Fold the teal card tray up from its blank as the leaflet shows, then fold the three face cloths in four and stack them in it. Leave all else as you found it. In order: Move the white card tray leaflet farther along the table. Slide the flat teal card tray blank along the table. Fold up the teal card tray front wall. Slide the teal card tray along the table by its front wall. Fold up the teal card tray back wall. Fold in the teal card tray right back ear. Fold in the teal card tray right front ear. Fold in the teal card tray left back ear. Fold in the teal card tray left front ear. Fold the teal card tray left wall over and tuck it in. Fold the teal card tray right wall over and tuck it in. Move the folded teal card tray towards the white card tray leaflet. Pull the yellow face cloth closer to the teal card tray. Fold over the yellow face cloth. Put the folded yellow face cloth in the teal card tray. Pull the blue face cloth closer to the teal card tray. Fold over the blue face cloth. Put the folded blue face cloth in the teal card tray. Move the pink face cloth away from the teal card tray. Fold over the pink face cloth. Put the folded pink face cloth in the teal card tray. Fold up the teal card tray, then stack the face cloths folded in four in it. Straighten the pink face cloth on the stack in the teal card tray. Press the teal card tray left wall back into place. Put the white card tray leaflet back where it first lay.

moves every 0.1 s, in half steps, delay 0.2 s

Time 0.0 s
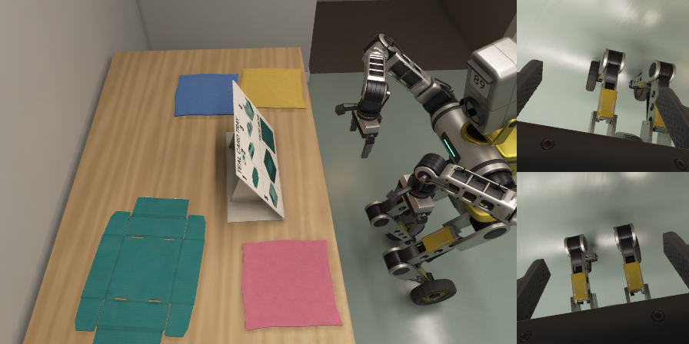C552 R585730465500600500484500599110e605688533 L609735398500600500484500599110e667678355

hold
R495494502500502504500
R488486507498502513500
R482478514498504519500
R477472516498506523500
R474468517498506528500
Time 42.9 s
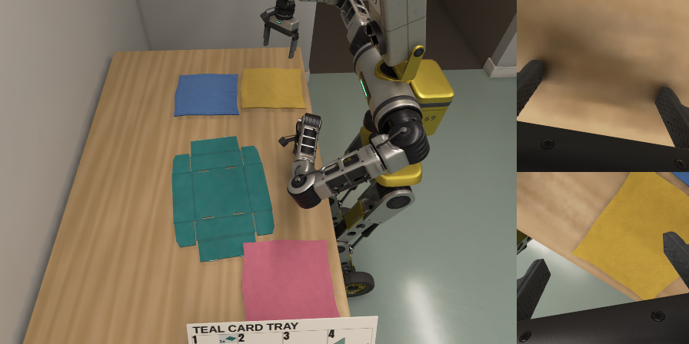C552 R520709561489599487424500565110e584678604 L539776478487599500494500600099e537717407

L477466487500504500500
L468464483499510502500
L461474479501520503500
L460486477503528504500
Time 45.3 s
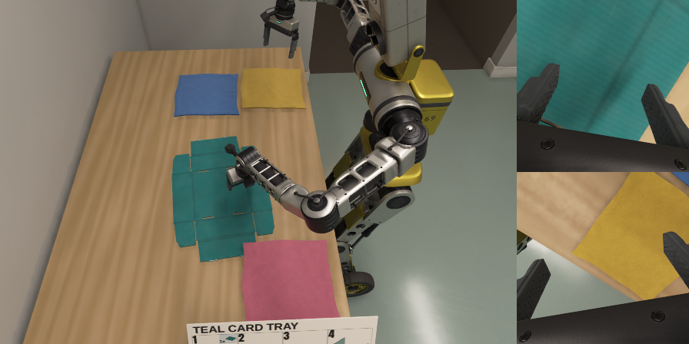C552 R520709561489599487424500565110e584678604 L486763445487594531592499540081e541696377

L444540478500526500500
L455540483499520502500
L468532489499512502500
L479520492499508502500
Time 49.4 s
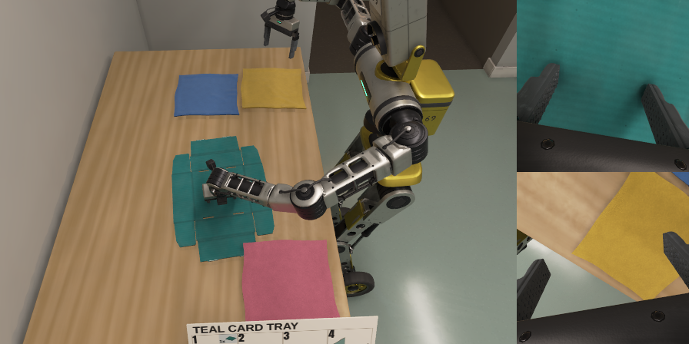C552 R521709560489599487424500565110e584678604 L471775440494594533598500518080e536703391

L503514535500504500500
L504514537500504500500
L506512538
L509510537502504501500
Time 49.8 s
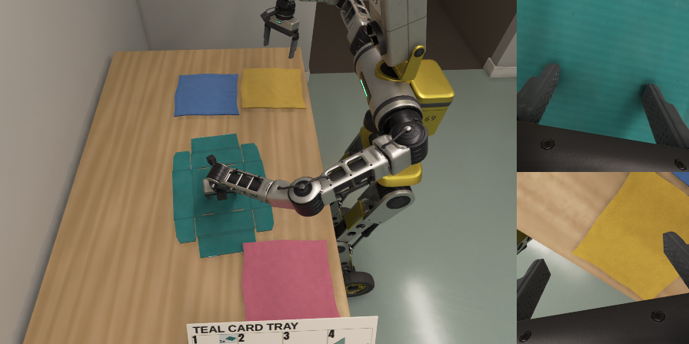C552 R521709560489599487424500565110e584678604 L471775445495594533599500516080e534704395

L509512537
L510510536500504500500
L512510535500504500500
L516512532502504501500
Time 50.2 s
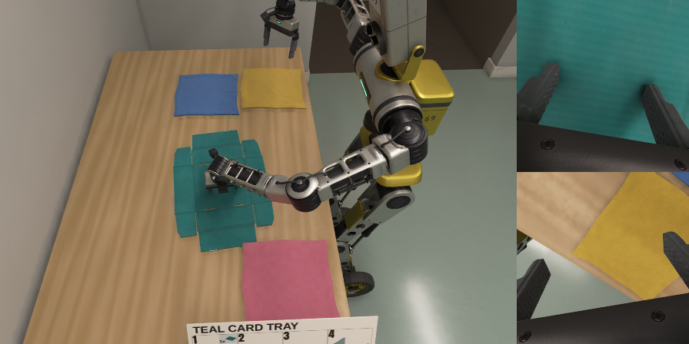C552 R521709560489599487424500565110e584678604 L472775452495594533599500514080e533704398

L520512532503504499500
L522514528500504500500
L522514524
L517516519500502500500
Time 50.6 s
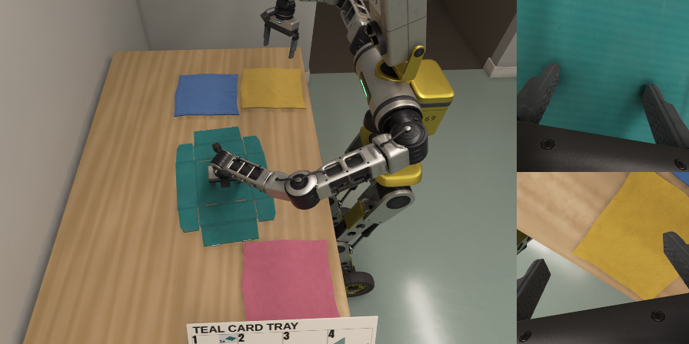C552 R521709560489599487424500565110e584678604 L475775458496594534599500511080e533704399

L513514515
L510514511
hold
L505514504
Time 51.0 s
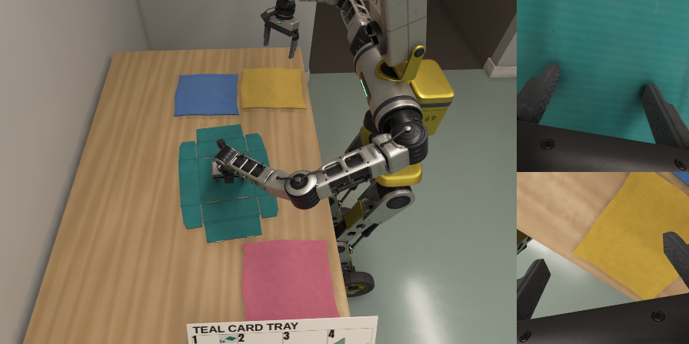C552 R521709560489599487424500565110e584678604 L477775461497594533600500509080e533705399

hold
hold
R494508488500496500480
R490518473503490499500
R486528456504484500500
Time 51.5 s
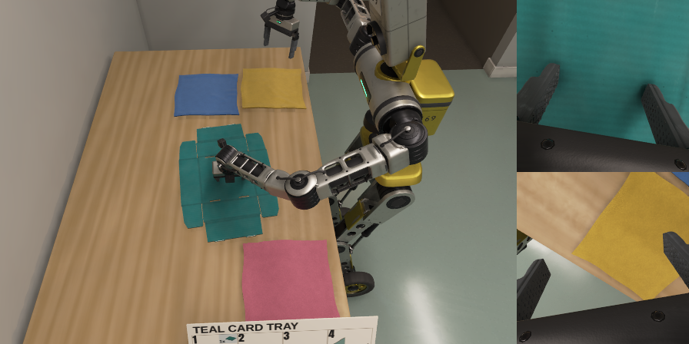C552 R520709559489599487423500564106e583678604 L478775461497594533600500509080e533705399

R481536442504482500500
R480544435507478499500
R478548430507476499500
R477550427506474501500
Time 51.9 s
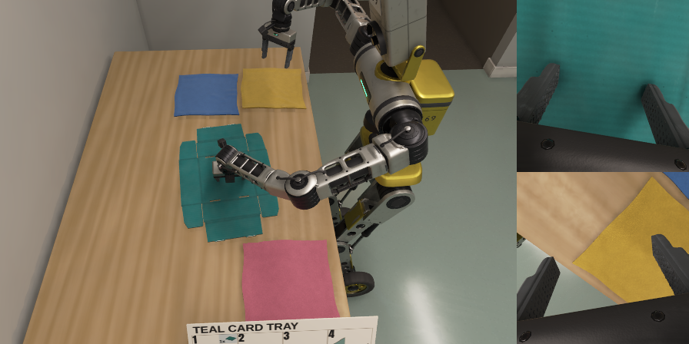C552 R517717547491599490415497553090e573677602 L478775461497594533600500509080e533705399

R479550428506474501500
R480552429506474501500
R479554428504474500500e426502461
R480554429505476498500e424502451
